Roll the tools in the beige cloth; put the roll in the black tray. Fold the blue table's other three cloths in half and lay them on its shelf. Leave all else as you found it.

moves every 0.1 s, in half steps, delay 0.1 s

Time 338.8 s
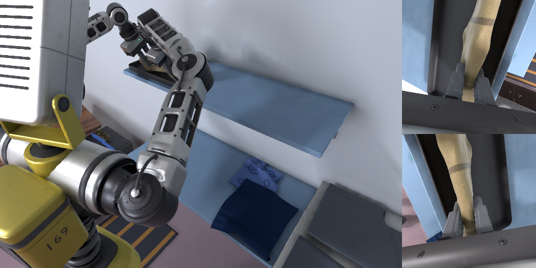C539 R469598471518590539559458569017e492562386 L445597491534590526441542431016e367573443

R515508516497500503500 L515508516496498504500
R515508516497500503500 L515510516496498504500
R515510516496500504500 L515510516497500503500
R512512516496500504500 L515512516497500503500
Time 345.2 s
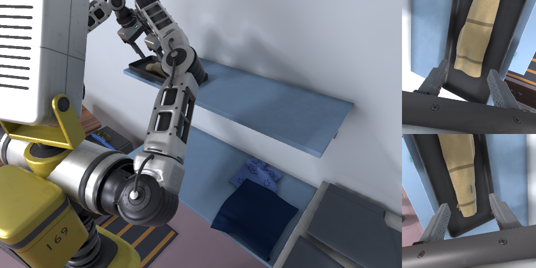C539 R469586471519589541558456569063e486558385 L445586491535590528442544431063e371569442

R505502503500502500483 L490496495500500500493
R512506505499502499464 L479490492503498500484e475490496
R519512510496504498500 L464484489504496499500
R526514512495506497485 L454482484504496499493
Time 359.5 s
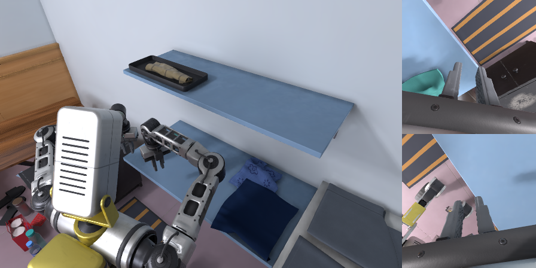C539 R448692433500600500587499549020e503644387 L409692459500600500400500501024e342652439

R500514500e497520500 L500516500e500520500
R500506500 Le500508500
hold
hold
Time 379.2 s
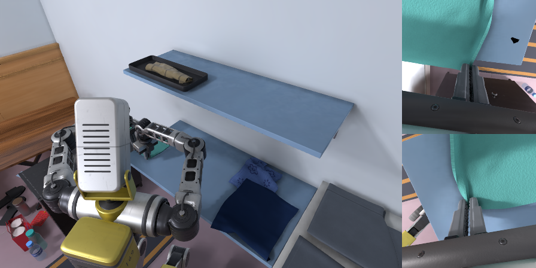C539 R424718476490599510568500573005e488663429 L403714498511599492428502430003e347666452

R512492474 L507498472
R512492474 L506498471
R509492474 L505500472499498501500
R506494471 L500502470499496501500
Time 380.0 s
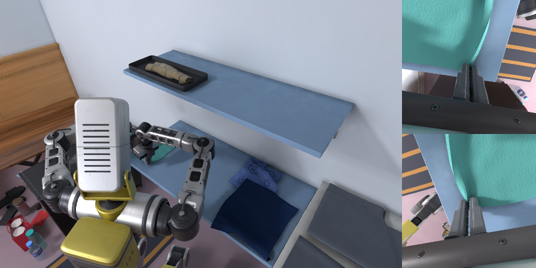C539 R427715464490599508568501574005e497660428 L404714485509599492431501427003e340666449

R500500484499500499500 L497502484499496501500
R501502492 L499500493
hold
hold
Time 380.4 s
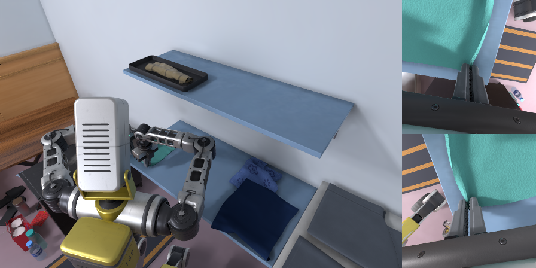C539 R427715461491599508568501574005e498660427 L403714482509599492433500426003e338665448

R500500500 L500500500
R500498500 L500498500
R503492503 L503492503
R505482506501500499500 L505484506503500500500
R509472510502500496500 L509474510504500499500
R510466515502498496500 L512468513
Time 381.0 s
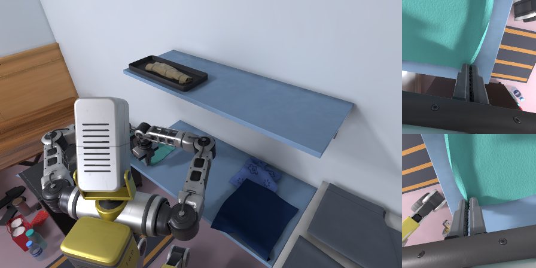C539 R427713462491599508568500574005e498659427 L404713483509599492433500426003e339665448

R512466516503498497500 L513468518503500497500
R516470518503500497500 L516472518506500498500
R517474519504500496500 L517476519506500498500
R520480522504500496500 L518478524504500496500
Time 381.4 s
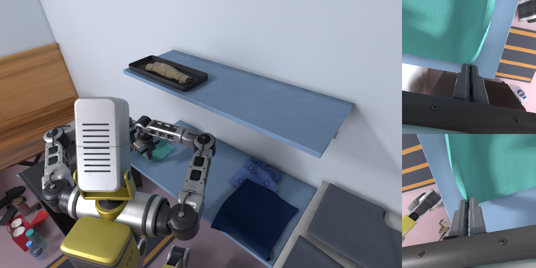C539 R430706465494599510567497574005e498655427 L407706486510599495433504426003e342662450

R523482525506500495500 L522480528504500496500
R524482527506502495500 L525484528506500495500
R525486528506502495500 L525486528507500493500
R524490530506500495500 L524488530507500493500
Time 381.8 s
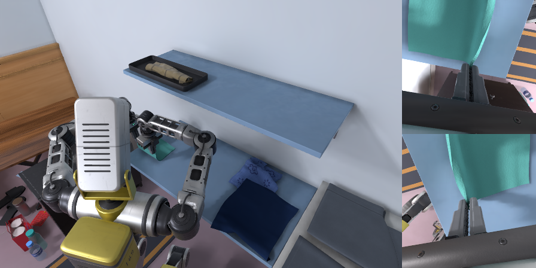C539 R435701470497599514567492573005e498652426 L412701492513599499433508427003e347661451

R522494528505500493500 L524494530506500495500
R524498527505500493500 L524498527506500495500
R523502525506500495500 L524504527506500495500e517498504
R523506525509502495500 L524508527507502493500e514498504
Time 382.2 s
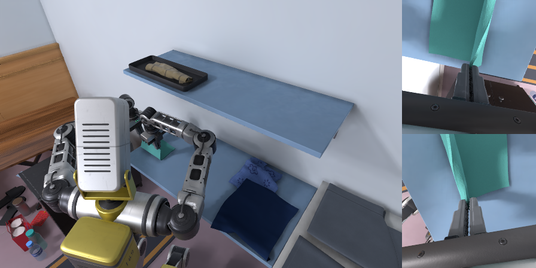C539 R440700477502598517567486573005e498651426 L417700498518598503433514427003e352660453

R521512527507502493500 L521510527507502493500
R521516527506500495500 L521514527507500493500
R521516524506500495500 L521516524506500495500
R520516522506500495500 L520518522506500495500
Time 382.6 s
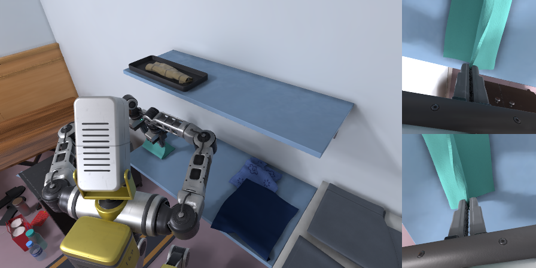C539 R445702483506597523567479572005e499652426 L422702504522597508433521429003e356661454

R516518518504500496500 L517518519506500495500
R515518516504500496500 L515516516504500496500
R513516515 L513516515503500497500
R512518513503500497500 L512518513503500497500
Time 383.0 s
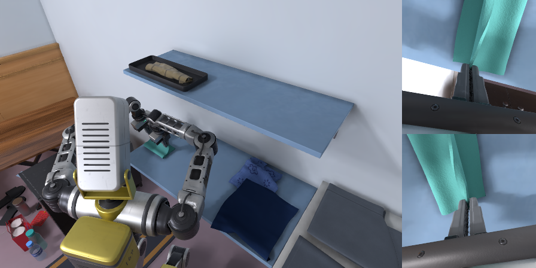C539 R449706487509596526566474571005e499653426 L426706509525596511434526430003e359663455

R512522513503500497500 L510520515504500496500
R511522512503500497500 L510522515
R511522512 L511522512503500497500
R509520510503500497500 L509520510
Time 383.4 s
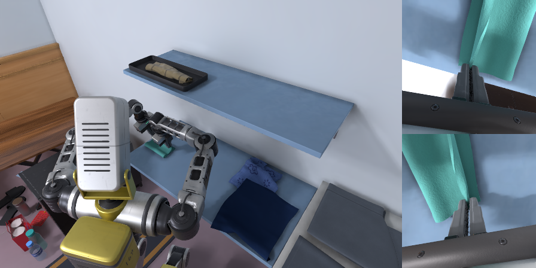C539 R451711490511595528565471570005e499656427 L429710512527595513434529431003e361666456

R508518509 L507518507501500499500
R505516506501500499500 L507516507501500499500
R504512504 L505512506
R503508503 L503508503501500499500
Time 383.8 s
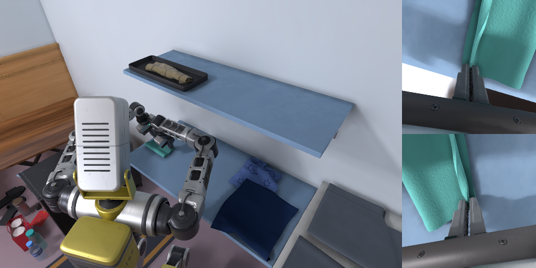C539 R453715492513595530565470570005e499658427 L430715514529595514434530431003e363668456

hold
hold
hold
R503500503500500500505 L503500503500500500510
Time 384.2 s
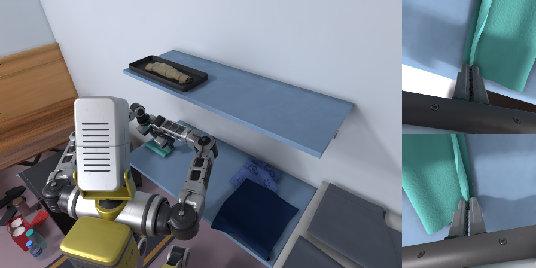C539 R454716492513595530565469570005e499658427 L431716514529594515435531431003e363669456

R505500506500502500513 L504498507500500500515
R505498506 L505498506
R504496504 L504496504
R503488503 L501488501499500501500
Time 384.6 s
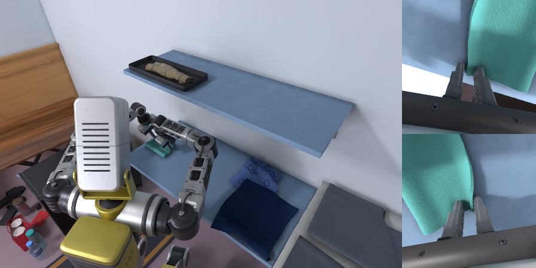C539 R454715493513595530566470569018e499658427 L432715515529595515435531431018e365669456

R499478499500500500504 L499478499499500501505
R496474496499500501500 L497474497499500501500
R496478496 L496478496
R499488499 L497488497
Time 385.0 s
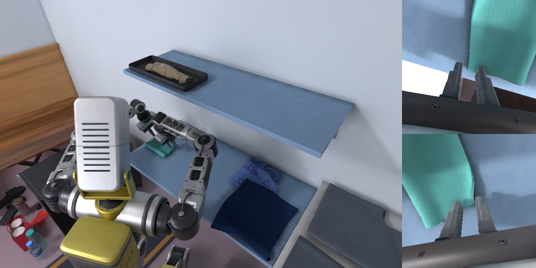C539 R454711493512595529566470569022e499656427 L431711515528595514434530431023e365667456

R499496499
hold
hold
R493496493496500504504 L495496491496500504503
R488490484491498508508 L487490482491498508507
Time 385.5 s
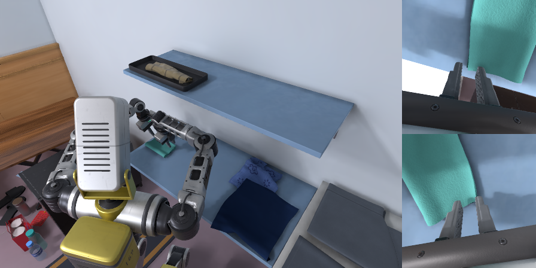C539 R454710493512595529566470569022e499656427 L431710515528595514434529431023e365666456

R482486476489498512500 L480486475488498511500
R476486470488498513500 L475488469485498513500e495482497
R476494470485498513500 L475496469485498513500e495484497
R478502472485498513504 L478502469487498512504
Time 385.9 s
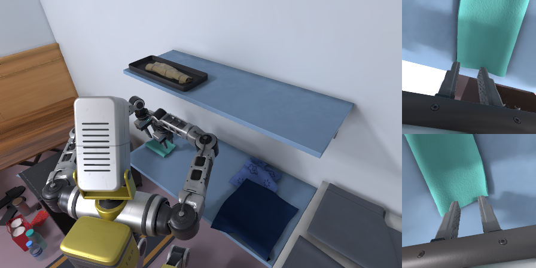C539 R450707488504598521567481572030e500655426 L427707509521598506433518428030e365663456

R478508472487498512500 L478508469487498512500
R479508473488498511500 L476508470487498512500
R483510478490498509500 L480508478488498511500
R488508484493498507500 L488508484493500507500
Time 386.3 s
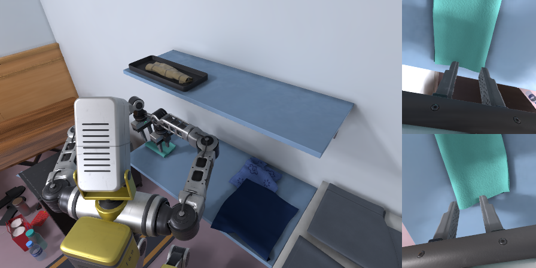C539 R445708482495599511567495574034e501658426 L422708502512599496434505425034e363662456

R495504491 L495504491
R499502499499500501503 L497502497499500501503
hold
hold
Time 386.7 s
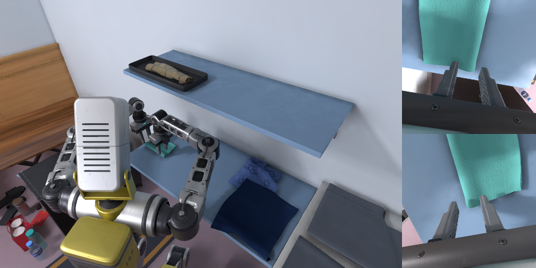C539 R444709479491599508566500575037e501659426 L420709500508599492434500425036e363663456

hold
hold
R499506499503500497496 L499506499503500497496
R496512496507500493492 L496512496507498493493
R496518496509498492500 L493518495509498492500
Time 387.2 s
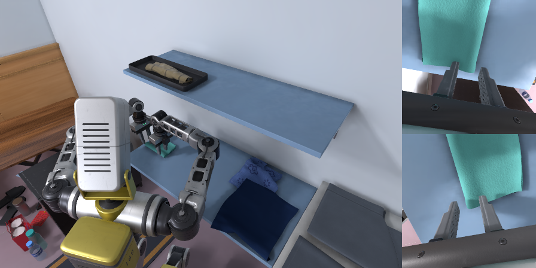C539 R443710479493599509566498575028e501659426 L420710500510599494434502425030e362663456

R496518496509498492500 L496520496509498492500
R497518497 L497518497506500495500
R499516499503500497500 L497514497502500496500
R500516500 L499514499
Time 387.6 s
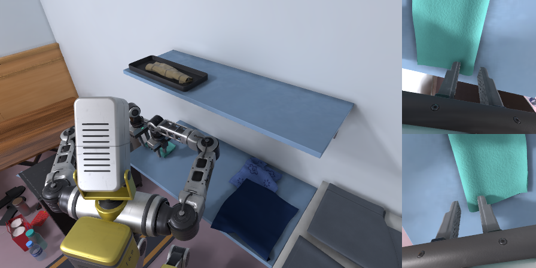C539 R443714478497599514565491575029e501659426 L419714499515599500435509425030e355666454

R500514500501500499500 L500514500501500499500
R500510500 L500510500
R500506500 L500506500
L500504500
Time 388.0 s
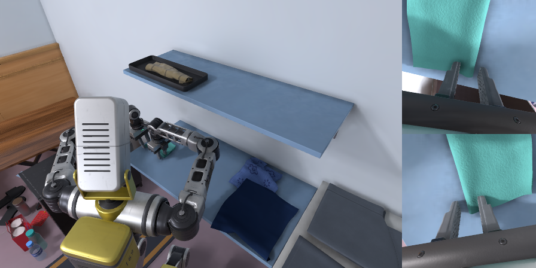C539 R443717478498599515565489575029e501660427 L419717499516599500435510425030e354667454

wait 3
R500502500
L500502500
R500504500 L500504500
hold
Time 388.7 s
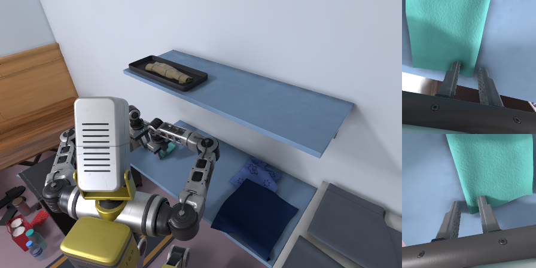C539 R443717478498599515565489575029e501661427 L419717499516599500435511425030e354668454

hold
R500502500500500500492 L501504501500500500492
R501502501 L503504503
R504502504500500500492 L504502504500500500486
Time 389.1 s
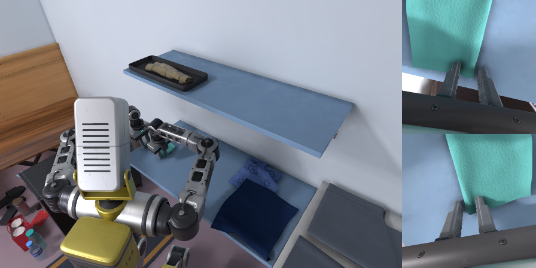C539 R443717478498599516565489575021e501661427 L419717499516599501435511425022e354668454

R505502506 L504502504
R505502506500500500494 L504504504499500501494
R505504506 L504504504
R505504506 L504504504500500500500
